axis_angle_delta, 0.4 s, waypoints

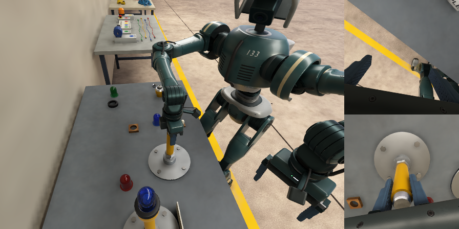R 490 58 151, 0 0 -100, 31 95 0, 30. L 415 424 244, 0 0 -100, 0 -100 0, 110. Base. Camera 770 424 684, -45 -60 -66, -82 57 4

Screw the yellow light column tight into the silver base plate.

right position: 0.1 -0.2 0.0; rotation: -0.01 -0.01 -1.00 53.6; gripper: 2.0
left position: 0.0 0.0 0.0
base: 0.0 0.0 0.0
